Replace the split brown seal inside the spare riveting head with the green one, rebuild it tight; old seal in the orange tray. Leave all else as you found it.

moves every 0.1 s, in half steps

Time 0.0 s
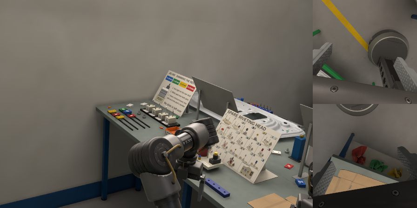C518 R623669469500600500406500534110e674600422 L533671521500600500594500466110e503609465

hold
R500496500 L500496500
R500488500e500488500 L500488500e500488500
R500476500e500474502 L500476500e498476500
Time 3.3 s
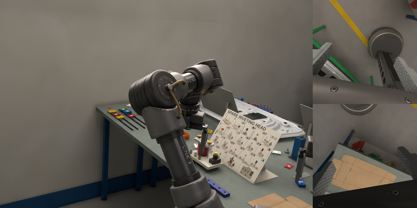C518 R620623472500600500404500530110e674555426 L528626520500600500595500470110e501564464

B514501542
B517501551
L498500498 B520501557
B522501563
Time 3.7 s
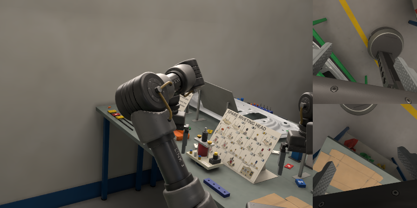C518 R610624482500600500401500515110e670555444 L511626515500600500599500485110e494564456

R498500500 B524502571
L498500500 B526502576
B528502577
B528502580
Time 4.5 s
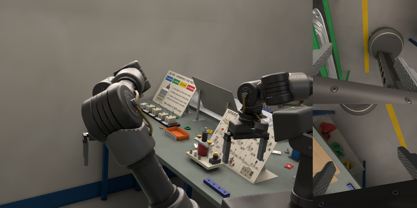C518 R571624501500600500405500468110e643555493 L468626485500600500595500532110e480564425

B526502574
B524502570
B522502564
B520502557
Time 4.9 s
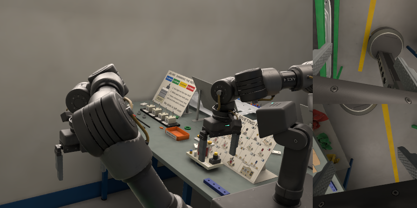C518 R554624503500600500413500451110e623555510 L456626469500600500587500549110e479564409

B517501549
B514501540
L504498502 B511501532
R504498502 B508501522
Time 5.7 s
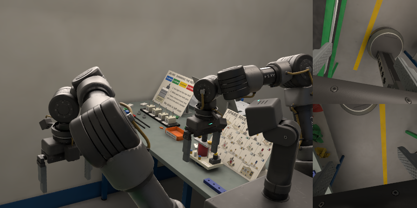C518 R541623503500600500421500439110e608555520 L449626455500600500579500561110e479563400

B512501500
B516501499
B520500497
B525500496
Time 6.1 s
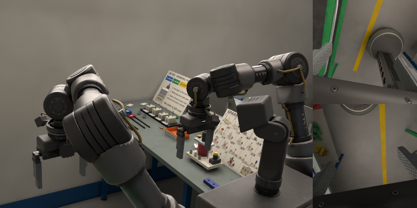C518 R536624509500600500421500439110e604555526 L444626460500600500579500561110e476564404

B529500497
B533500497
B536500497
B540500497
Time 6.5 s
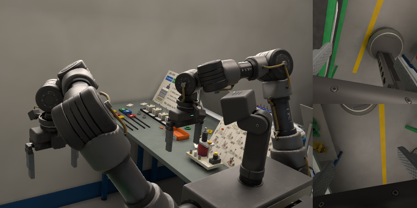C518 R528623518500600500421500439110e595555536 L436626470500600500579500561110e467563415

B544500497
B547500497
B551500497
B554500497
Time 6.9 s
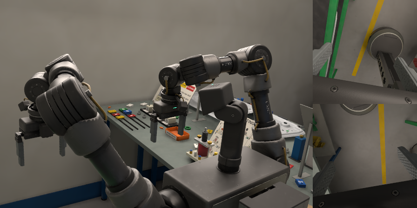C518 R514623536500600500421500439110e583555552 L422626488500600500579500561110e455563430

B557499497
B559499497
B563499499
B565500501
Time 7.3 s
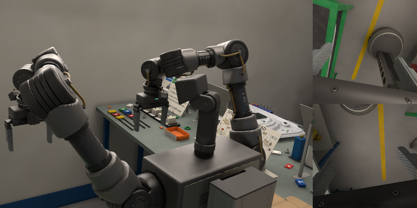C518 R499623557500600500421500439110e568555572 L406626509500600500579500561110e439563451

B567500501
B569499500
B571499499
B573500501
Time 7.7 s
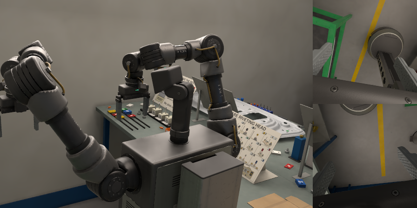C518 R481623581500600500421500439110e550555595 L388626533500600500579500561110e421563475

B574500502
L498502502 B575500500
B576500500
B576500500
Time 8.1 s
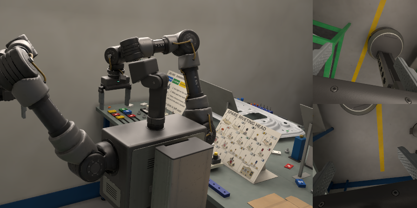C518 R460624606500600500421500439110e530555621 L368626558500600500579500561110e402564500

B577500500
B578500500
B578500501
B577500500
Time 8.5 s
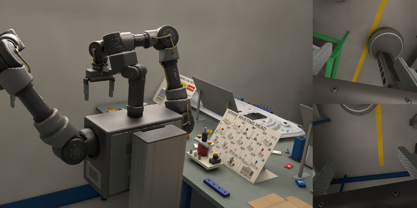C518 R443623629500600500421500439110e510555647 L351626581500600500579500561110e382564526

B576500500
B575500500
B574500500
B573500500
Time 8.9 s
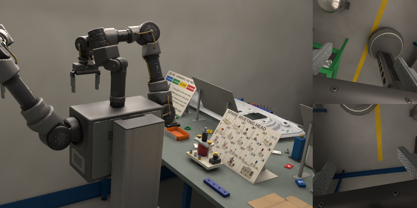C518 R423624655500600500421500439110e490555672 L331626607500600500579500561110e362564551

B573500500
B570500501
B568500500
B567500500
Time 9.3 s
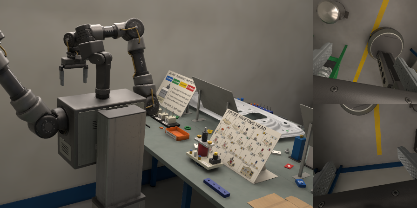C518 R402624682500600500421500439110e472555697 L310626634500600500579500561110e343564575

B563500500
B562500501
B559500500
B555500500
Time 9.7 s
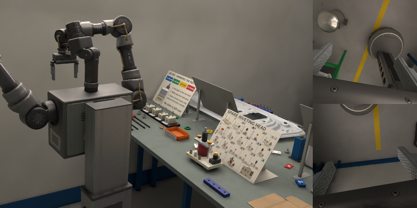C518 R386624702500600500421500439110e455555718 L294626654500600500579500561110e327564596

B552500500
B549500500
B547500500
B543500500
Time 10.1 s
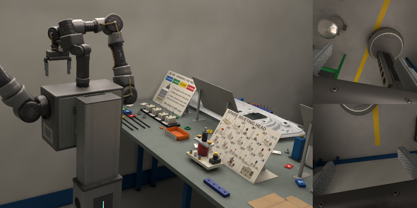C518 R374624719500600500421500439110e442555735 L282626670500600500579500561110e314564613

B539500500
B535500500
B531500500
B527500500
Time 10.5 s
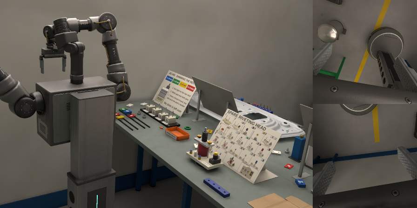C518 R365624730500600500421500439110e433555747 L273626682500600500579500561110e305564625

B523500500
B519500500
B515500500
B510500501
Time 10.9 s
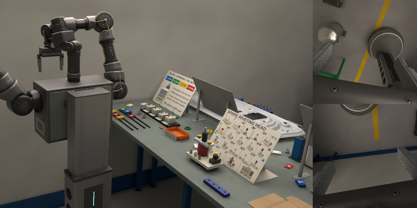C518 R360624736500600500421500439110e428555753 L268626688500600500579500561110e299564632

B506500501
B503500500
B502500496
B502500490
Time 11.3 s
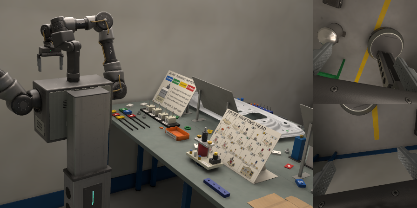C518 R360623737500600500421500439110e427555755 L267626690500600500580500561110e298564634

B504500483
B506500477
B508500471
L500500504 B509500464
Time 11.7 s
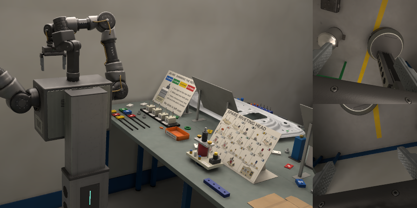C518 R363624743500600500416500445110e431555755 L267626703500600500584500555110e294564643

R502500502 B510499458
B512499453
B514499448
B515499444
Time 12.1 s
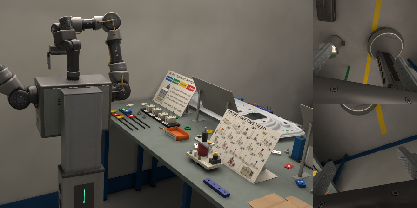C518 R370623754500600500409500458110e439555756 L270626727500600500591500542110e288564663

L500500504 B516499438
B517499434
B519499429
B520498425
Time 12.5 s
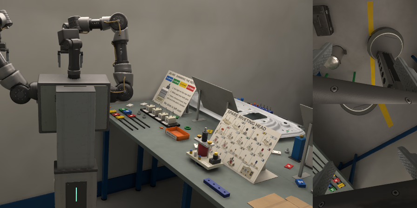C518 R382624766500600500403500477110e450555755 L279626761500600500597500523110e284564694

B520498423
L502500502 B521498420
B522498419
B522498416
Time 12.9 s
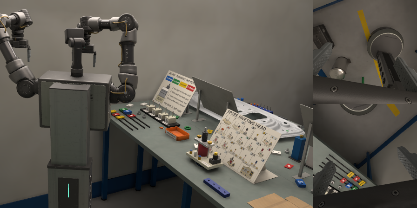C518 R400624778500600500400500501110e463555751 L298626798500600500600500499110e287564731

B522498416
B523498414
B523498413
R504500500 B523498413
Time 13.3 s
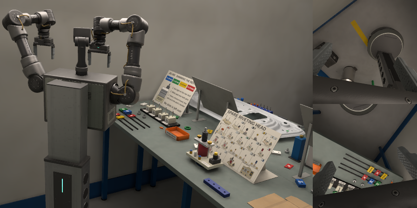C518 R422624786500600500404500527110e475555744 L328626831500600500596500473110e301563768

B522498414
B522498416
B522498416
B522498418
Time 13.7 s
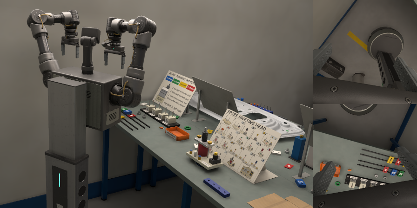C518 R445624787500600500413500550110e486555733 L365626855500600500587500450110e323563801

B520498422
B520498423
B519498427
B518498432
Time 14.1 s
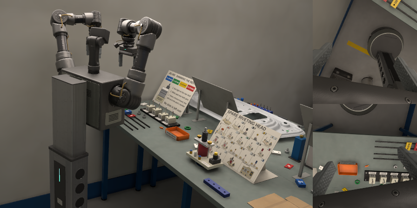C518 R462624785500600500425500566110e492555722 L398626866500600500575500434110e349563825

B517498435
B516498440
B515498444
B513498450
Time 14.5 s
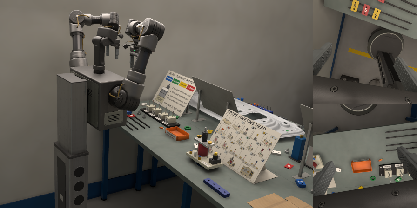C518 R479624778500600500440500580110e496555712 L432626872500600500560500420110e374563840

B512499455
L496498498 B510499461
R496498500 B508499466
B507499471
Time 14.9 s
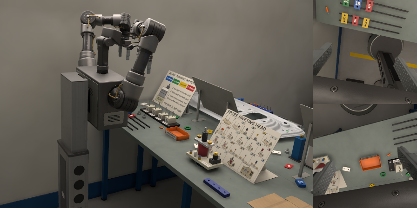C518 R487623774500600500449500586110e497555705 L451626871500600500551500414110e391563847

B506499477
B504499484
L498500500 B502499491
R498500500
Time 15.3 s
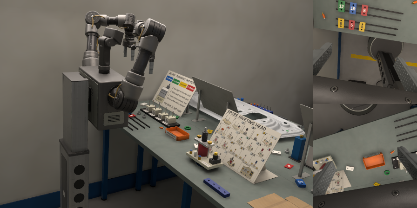C518 R491624772500600500452500588110e497555703 L458626871500600500548500412110e398563849

hold
hold
hold
hold
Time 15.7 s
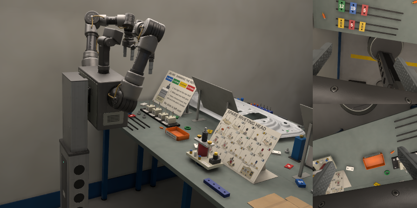C518 R490623772500600500452500588110e497555703 L457626871500600500548500412110e398564849

hold
hold
hold
R509506493500516500460 B500500500
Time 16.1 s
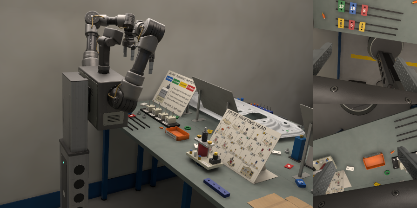C518 R490624772500600500453500588110e497555703 L458626871500600500548500412110e398564849

R524514485500536500460
R541522475500560500460
R555530467500580500460
R560534463500590500466
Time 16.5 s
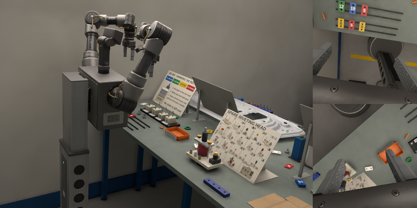C518 R499629767500600500497500600064e505557700 L458626871500600500548500412110e398564849

R560534463500590500500
R560534463500592500500
R560534463500594500500
R560534463500592500500
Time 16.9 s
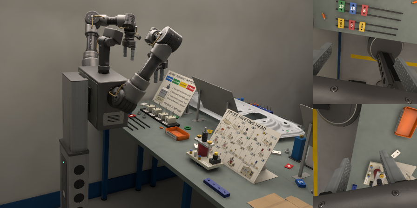C518 R512636759499600500559500581052e518563695 L458626871500600500548500412110e398564849

R560534463500592500500
R560534463500592498500e530520468
R560534463500594498500e518510466
R558532463500592500500e520514467
